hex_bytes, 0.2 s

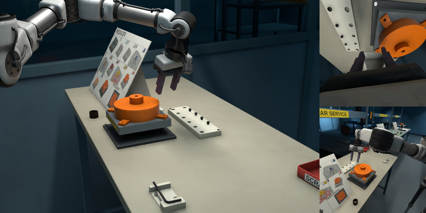R 12 348 1176, -23 92 33, -80 2 -61, 49. Base. Camera 490, -1 33 94, 100 3 0

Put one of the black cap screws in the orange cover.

8E96A48977CF98179C8E8800800800
